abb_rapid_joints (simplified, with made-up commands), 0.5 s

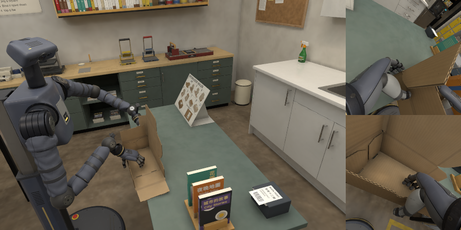R joints -1 14 -39 120 -9 -79 45, 397 -49 819, -2 12 -99, 100 0 -2, 77, tips 14 0 124, 21 91 126, 4 92 123, -13 86 122, -28 88 109. L joints 46 52 -75 90 124 -30 20, 497 109 886, -33 -87 -37, -91 18 37, 68, tips 9 -7 125, 21 -90 126, 4 -90 126, -12 -90 122, -26 -86 110. Torso joints 748. Base. Camera 390 -1094 1664, 21 86 -47, 96 -27 -6
T_ROB_R: MoveAbsJ [-0.9,13.9,-39.1,119.8,-8.9,-79.3,44.6], v10, fine, tool0;
T_ROB_R: g_MoveTo 76.8;
T_ROB_R: Set_thumb [14.5,-0.2,123.9];
T_ROB_R: Set_index [20.6,91.1,126.0];
T_ROB_R: Set_middle [3.7,92.2,123.2];
T_ROB_R: Set_ring [-12.5,85.5,121.7];
T_ROB_R: Set_little [-27.8,87.6,109.0];
T_ROB_L: MoveAbsJ [46.0,52.0,-75.4,90.2,124.1,-29.8,20.0], v10, fine, tool0;
T_ROB_L: g_MoveTo 68.1;
T_ROB_L: Set_thumb [9.3,-6.9,124.5];
T_ROB_L: Set_index [20.9,-89.6,125.8];
T_ROB_L: Set_middle [3.9,-90.4,125.9];
T_ROB_L: Set_ring [-12.5,-90.2,122.0];
T_ROB_L: Set_little [-26.3,-86.5,109.9];
Set_torso [748.2];
Set_base [0.0,0.0,0.0];

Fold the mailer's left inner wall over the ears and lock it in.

T_ROB_R: MoveAbsJ [-0.4,13.6,-38.7,117.8,-7.2,-79.7,44.3], v20, fine, tool0;
T_ROB_R: g_MoveTo 74.0;
T_ROB_R: Set_thumb [14.7,2.1,124.3];
T_ROB_R: Set_index [20.5,91.3,125.9];
T_ROB_R: Set_middle [4.1,90.3,125.3];
T_ROB_R: Set_ring [-12.5,86.3,121.8];
T_ROB_R: Set_little [-27.8,88.2,109.0];
T_ROB_L: MoveAbsJ [46.7,52.1,-76.2,90.7,123.4,-29.2,22.5], v10, fine, tool0;
T_ROB_L: g_MoveTo 95.7;
T_ROB_L: Set_thumb [20.5,18.1,121.2];
T_ROB_L: Set_index [20.9,-100.6,125.8];
T_ROB_L: Set_middle [3.9,-101.4,124.5];
T_ROB_L: Set_ring [-12.5,-102.5,120.9];
T_ROB_L: Set_little [-27.6,-100.5,105.0];
